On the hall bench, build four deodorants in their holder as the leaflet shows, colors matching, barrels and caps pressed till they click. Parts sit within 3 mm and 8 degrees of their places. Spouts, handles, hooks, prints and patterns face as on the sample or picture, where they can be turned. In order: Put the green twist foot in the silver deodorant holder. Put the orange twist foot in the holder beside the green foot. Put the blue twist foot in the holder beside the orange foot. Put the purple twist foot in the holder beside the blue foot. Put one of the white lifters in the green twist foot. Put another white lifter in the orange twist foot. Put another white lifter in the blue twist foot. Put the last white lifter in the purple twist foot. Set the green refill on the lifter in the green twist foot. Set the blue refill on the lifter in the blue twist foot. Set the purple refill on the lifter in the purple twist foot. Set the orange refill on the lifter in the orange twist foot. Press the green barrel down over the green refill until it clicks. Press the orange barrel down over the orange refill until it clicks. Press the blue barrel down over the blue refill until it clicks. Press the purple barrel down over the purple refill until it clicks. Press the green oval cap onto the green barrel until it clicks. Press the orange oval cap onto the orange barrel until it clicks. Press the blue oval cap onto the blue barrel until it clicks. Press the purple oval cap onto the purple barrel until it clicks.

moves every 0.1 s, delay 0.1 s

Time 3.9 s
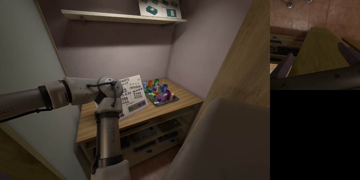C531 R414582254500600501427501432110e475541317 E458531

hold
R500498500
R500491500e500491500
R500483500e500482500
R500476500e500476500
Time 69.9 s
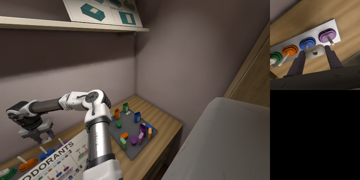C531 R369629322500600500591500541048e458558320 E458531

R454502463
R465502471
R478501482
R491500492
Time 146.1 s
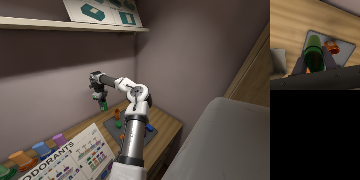C531 R436613380500600500532500595034e504552322 E458531

R447500456500538501500e480502504
R447500456499538501500e476504505
R448500457499538501500e471500503
R448500457500539500500e467501502
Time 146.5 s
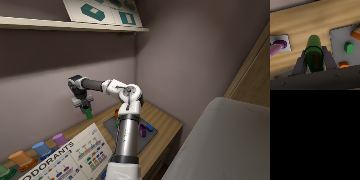C531 R414613362500600500576500565034e496553323 E458531

R448500456500539500500e465503501
R448500456500538501500e462500499
R448500456499537501500
R447499456499536500500e455498493
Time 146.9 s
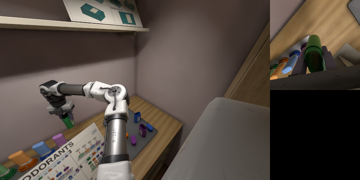C531 R392613344500600500599500516034e482553323 E458531

R448499457500535500500e453506493
R448500457500534500500e453506490
R448500457500532501500
R448500456500530501500
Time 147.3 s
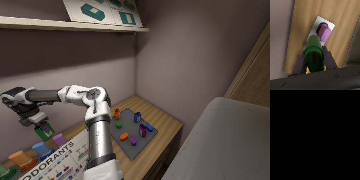C531 R370613326500600500594499467034e462554320 E458531

R448500456500529501500
R448501456500527500500
R448501456500524500500
R449502457500521500500
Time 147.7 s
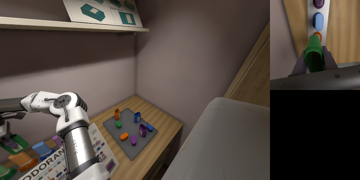C531 R348614308501600500574499432034e441554310 E458531

R456501462500517501500
R466501471500511501500
R479501483500505501500
R490500493
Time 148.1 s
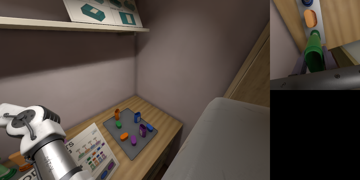C531 R331614293500600500558500418034e423557296 E458531

hold
R501499500500500500500
R501500500
R500502500
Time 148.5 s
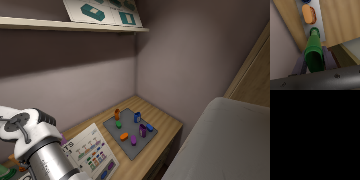C531 R330614292500600500557500418034e420558293 E458531

R499505501500499500500
R499508500
R500510500500499500500
R500518500
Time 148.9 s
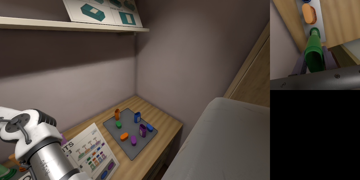C531 R330617292500600500558500419034e420559293 E458531

R500529501
R500538501
R500541500
R500535500
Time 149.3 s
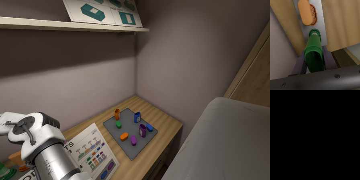C531 R330629292500600500558500419034e420564295 E458531

R500525500
R500517500
R501514500
R500513500
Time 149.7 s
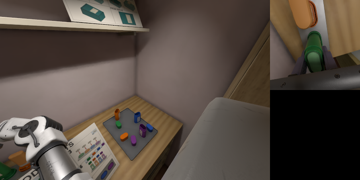C531 R330640292500600500558500419034e419570296 E458531

R500515500
R500519500
R501523500
R501524501
